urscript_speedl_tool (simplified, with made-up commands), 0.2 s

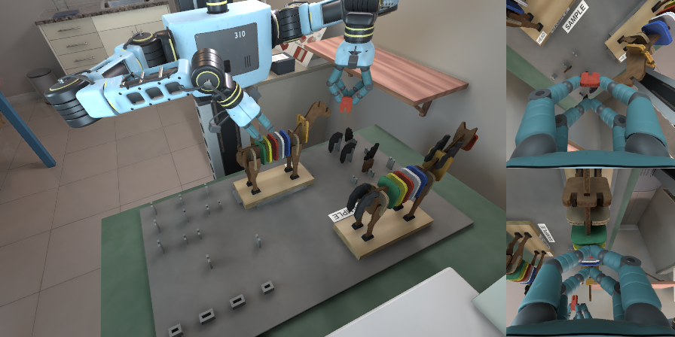R 1 394 561, 48 85 22, -40 0 91, 0, tips 18 -4 129, 19 5 129, -19 3 130, -19 -6 130. L 219 332 613, 1 100 -2, -94 2 35, 21, tips 19 17 130, 19 -20 131, -19 -5 130, -19 4 130. Base. Camera 1419, -5 68 73, 100 7 0

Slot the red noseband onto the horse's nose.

right: speedl(in_tool([0.000, 0.000, 0.000, 0.00, 0.00, 0.00]), a=5)
right: rq_move(255)
right: set_thumb([0.000, 0.000, 0.000])
right: set_index([0.000, 0.000, 0.000])
right: set_middle([0.000, 0.000, 0.000])
right: set_ring([0.000, 0.000, 0.000])
left: speedl(in_tool([-0.016, 0.030, -0.045, 0.01, 0.01, 0.71]), a=5)
left: rq_move(242)
left: set_thumb([0.000, 0.000, 0.000])
left: set_index([0.000, 0.000, 0.000])
left: set_middle([0.000, 0.000, 0.000])
left: set_ring([0.000, 0.000, 0.000])
set_base([0.000, 0.000, 0.00])
